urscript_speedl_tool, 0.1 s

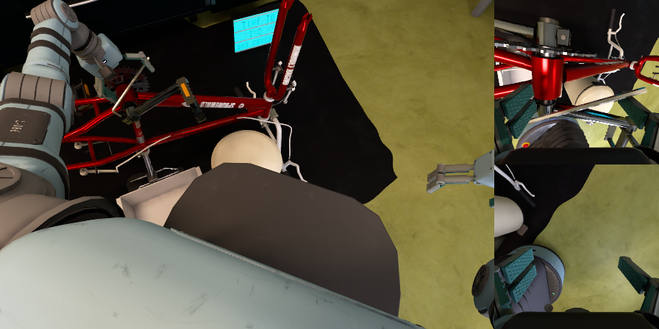R 475 563 196, 0 100 0, 94 0 -35, 120. L -315 571 520, 29 95 13, 79 -32 52, 120. Camera 1192, 0 90 43, 100 0 0

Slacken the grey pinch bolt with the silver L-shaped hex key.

speedl(in_tool([0.001, -0.001, 0.000, 0.00, 0.00, 0.00]), a=5) # right
rq_move(0) # right
speedl(in_tool([-0.030, -0.065, -0.042, -0.07, 0.02, 1.01]), a=5) # left
rq_move(85) # left
